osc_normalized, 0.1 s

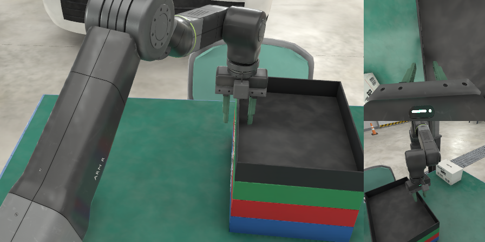R 396 611 183, 1 0 -100, 100 -7 1, 44. Camera 293 -316 808, -2 82 -57, 100 4 2

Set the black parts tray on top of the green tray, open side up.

[-0.004, -0.002, 0.113, 0.000, 0.000, 0.000, 0.20]
